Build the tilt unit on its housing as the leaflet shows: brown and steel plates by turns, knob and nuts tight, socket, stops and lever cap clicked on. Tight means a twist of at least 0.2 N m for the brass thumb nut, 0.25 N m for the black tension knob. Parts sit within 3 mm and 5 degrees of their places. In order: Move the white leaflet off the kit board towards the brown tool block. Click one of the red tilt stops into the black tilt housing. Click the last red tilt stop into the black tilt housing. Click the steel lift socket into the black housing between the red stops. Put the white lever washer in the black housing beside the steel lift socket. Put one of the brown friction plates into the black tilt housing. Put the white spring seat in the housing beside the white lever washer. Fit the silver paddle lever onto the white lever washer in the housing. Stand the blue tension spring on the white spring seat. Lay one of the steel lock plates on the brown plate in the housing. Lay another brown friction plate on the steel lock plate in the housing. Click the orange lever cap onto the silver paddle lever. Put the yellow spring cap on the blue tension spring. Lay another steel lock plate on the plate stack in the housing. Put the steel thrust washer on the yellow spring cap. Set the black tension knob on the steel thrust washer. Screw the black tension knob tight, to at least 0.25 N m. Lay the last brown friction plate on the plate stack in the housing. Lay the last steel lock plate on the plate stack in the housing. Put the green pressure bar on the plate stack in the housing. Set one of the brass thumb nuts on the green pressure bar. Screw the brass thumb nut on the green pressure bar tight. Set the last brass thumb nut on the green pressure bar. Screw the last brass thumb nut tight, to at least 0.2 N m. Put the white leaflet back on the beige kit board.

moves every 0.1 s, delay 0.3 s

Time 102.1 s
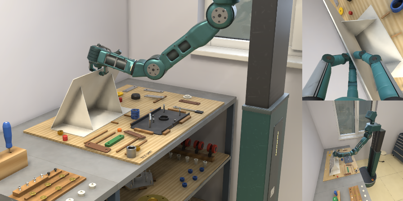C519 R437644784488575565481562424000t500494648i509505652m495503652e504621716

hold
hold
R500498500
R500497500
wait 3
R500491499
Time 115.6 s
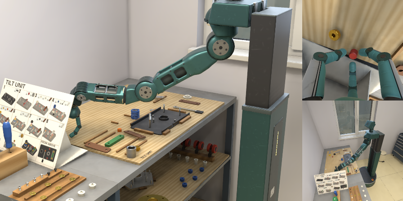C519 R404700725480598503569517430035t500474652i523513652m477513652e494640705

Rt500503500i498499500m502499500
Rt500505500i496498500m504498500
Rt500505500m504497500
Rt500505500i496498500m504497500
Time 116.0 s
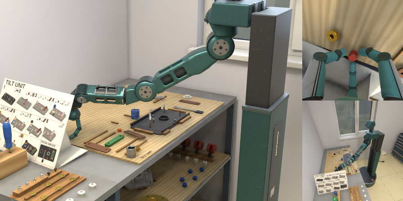C519 R404701725479598503569517430035t500475653i522513652m478513652e494641705

Rt500505500i496498500m504497500
Rt500505500i496498500m504497500
Rt500505500i496498500m505497500
Rt500501500i496498500m502499500
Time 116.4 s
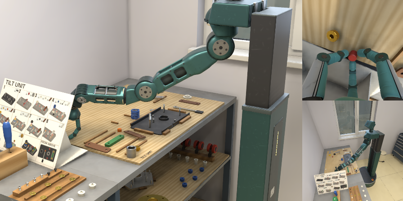C519 R404701725479598503569517430023t500481653i518510652m483510653e494641705

Rt500506497i493496497m507496496
Rt500517490i480489487m521488486
Rt500526484i469482476m532482475
Rt500528482i467481473m534480472
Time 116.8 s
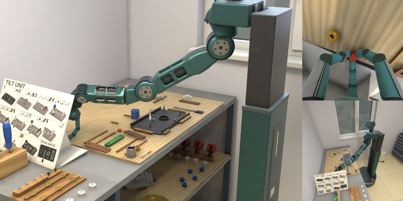C519 R404701725479598503569517430017t500484653i515509653m485509653e494641705

hold
R500500500t500526483i469482474
hold
Rt500526484
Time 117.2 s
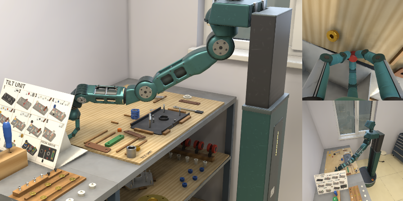C519 R404701725479598503569517430014t500486651i513508651m486508652e494641705

hold
R500498500
R499489501
R498479503500501500500
R496467514500502500500
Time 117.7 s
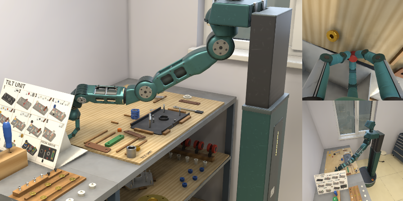C519 R404701725479598503569517430014t500486651i513508651m486508652e494640705

R495462526500504499500
R498464539499507498500
R504471546499508498500
R510478550500509498500
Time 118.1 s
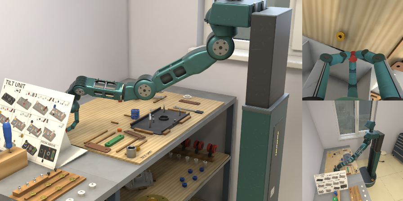C519 R403687732480598504566516427014t500486651i513508651m486508652e492637707

R515482551500509498500
R520486551500510498500
R524488550499510498500
R528491548499510498500
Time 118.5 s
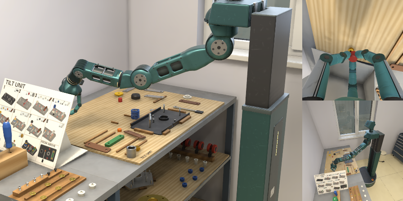C519 R406679751483598505558514420014t500486651i513508651m486508652e490630717

R532493546500510498500t500525484i468483475m534480471
R536495542500509498500
R539496540499509498500i468483475
R542498536499510498500i468483474
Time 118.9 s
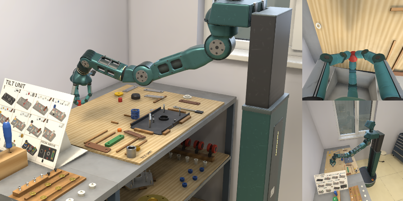C519 R418674771487599506545512412014t500486651i513508651m486508652e494631727

R545500533499510498500i468483474
R548501529499510498500i468483474
R551502526499510498500i468483474m534480471
R552504521499509498500i468483474
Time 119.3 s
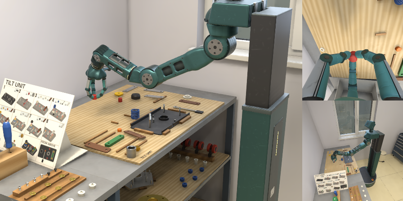C519 R436673787490599507533510406014t500486651i513508651m486508652e502638735

R553506517499509498500i468483474m534480471
R554508512499509498500i468483474m534480471
R555509508499509498500i468484474m534480471
R554512503498509498500i468484474m534480471
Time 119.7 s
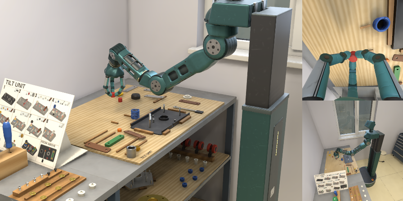C519 R460675797493600507518508402014t500486651i513508651m486508652e512648739

R553515499498509498500i468484474m534480471
R552519495498508498500i468484475m534480471
R549523491499507498500i468484475m534480471
R539528489499506499500i468484475m534480471
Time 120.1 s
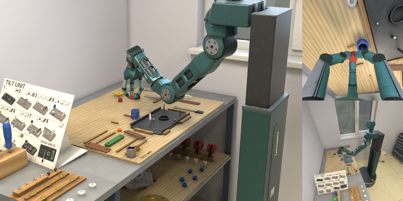C519 R483681798495600505505506400014t500486651i513508651m486508652e525658738

R527530489499504499500t499525485i468484475m534480471
R513520494t499525485i468484475m534480471
R504508498500501499500t499525485i468484475m534479471
Rt499525485i468484475
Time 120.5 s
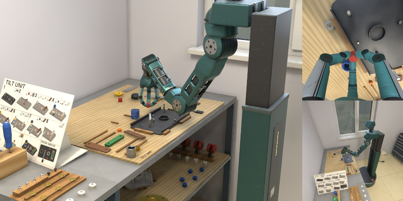C519 R498692793497600504498504400014t500486651i513508651m486508652e537668731

Rt499525485i468484475
R501500500t499525485i468484475
R505506501503500503500t499525485i468484475
R509511502505500506500t499525485i468484475m534479471
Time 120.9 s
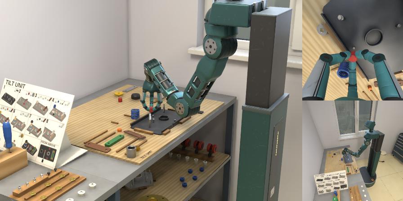C519 R499693793497600504498504400014t500486651i513508651m486508652e538668730

R507511501504500505500t499525485i468484475m534479471
R503508500t499525485i467484475m534479471
R500507500t499525485i467484475m534479471
R499506500t499525485i467484475m534479471
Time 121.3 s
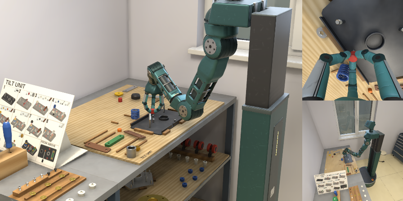C519 R501697794492599509497509400014t500486651i513508651m486508652e542671726

R500504500t499525485i467484475m534479471
Rt499525485i467485475m534479471
Rt499525485i467485475m534479471
Rt499525485i467485475m535479471
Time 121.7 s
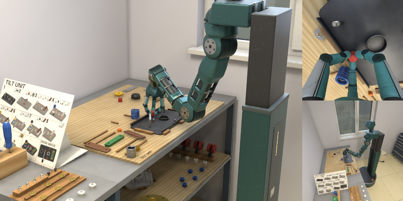C519 R501699794492599509497509400014t500486651i513508651m486508652e543672725

R500500500t499525485i467485475m535479471
R500504500t499525485i467485475
R500508500t499525485i467485475
R500509500t499525485i467485475m535479470
R500510500t499525485i467485475m534479471
R500510500t499525485i467485475m534479471
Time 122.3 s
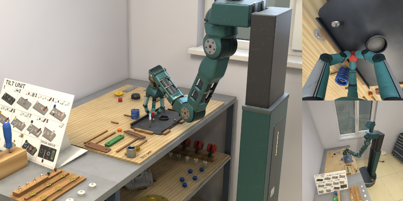C519 R501700794492599509497509400014t500486651i513508651m486508652e543672725

R500510500t499525485i468485475m534479471
Rt499525485i468485475
Rt500526483i469482475m534481473
hold
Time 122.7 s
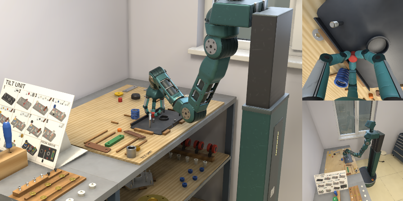C519 R501700794491599510497510401013t500487651i513508651m486508651e544672725

R500506500
R500502500
R500499500
R500496500
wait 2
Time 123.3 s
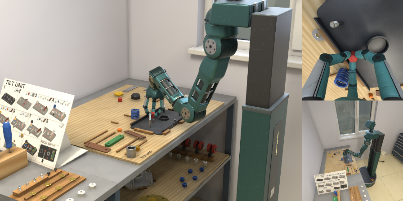C519 R501700794491599509497509400013t500486651i513508651m486508652e543672725

R500498500t500520488i475486482m527484481
R500500500t500507497i491495495m510494495
Rt500499500i501500500m500500501
Rt500499500m499500500
R500501500t500499499i501500499m499501499
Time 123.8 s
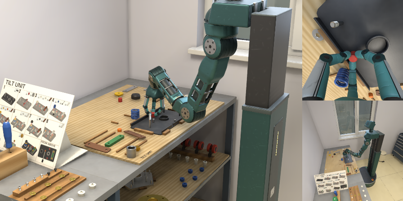C519 R501700794491599509497509400015t500486651i514508651m485509652e543672725

Rt500499499i501501499m499501499
Rt500494500i504502500m496502500
Rt500493501i505503501m495503500
Rm495503500
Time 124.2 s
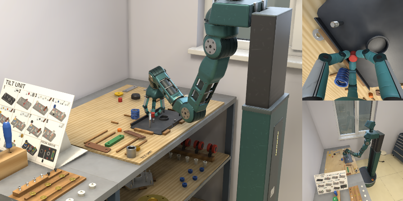C519 R501700794492599509497509400020t500483651i516509651m483510652e543672725

Rm495503501
R500498500
R500487500t500499501m496503502
R499475500
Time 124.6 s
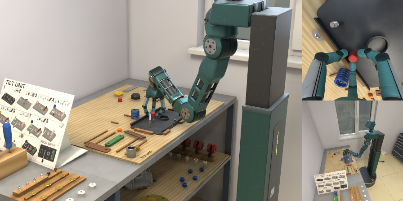C519 R501700794492599509497509400029t500477652i520512652m480511651e543672725

R499469500m499500500
R500470500m502499500
R501481500
Rm502499500
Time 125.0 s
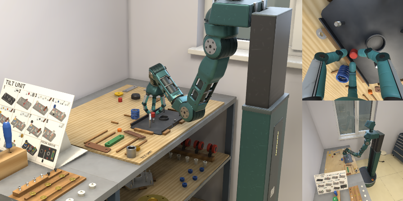C519 R501692794491599510497509400033t500476653i521512652m477514653e541671728

R500500500
hold
hold
Rt500509500i499499502m501499502
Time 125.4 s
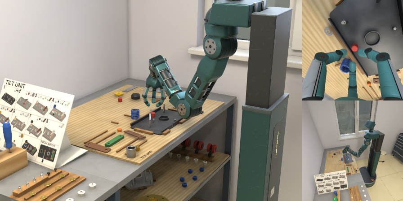C519 R501687794492599509497509400032t500476653i521512652m479512653e540669729

Rt500526499i497499506m501500506
Rt500544491i496497507m505497508
Rt500546483i495497506m502499506
Rm506497502
Rt500514491
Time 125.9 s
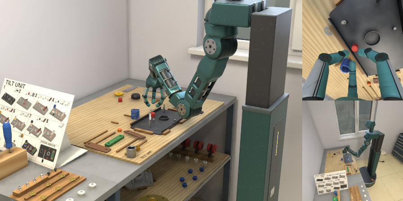C519 R501687794492599509497509400017t500502652i520512658m478512659e540669730

Rt500503498i496498499m504498500
Rt500496503i495497496m504497497
Rt500484510i495497484m506497485
Rt500479512i500500466m502499466
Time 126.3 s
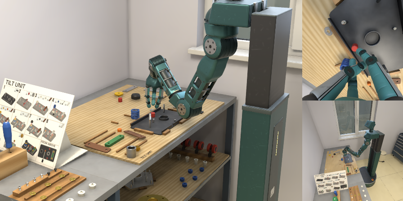C519 R501687794492599509497509400030t500532637i516509661m483510662e540669730

Rt500475512i506504462m494503458
Rt500481508i508504472m491505468
Rt500484508i503502481m499500481
Rt500492503i503502495m497502497
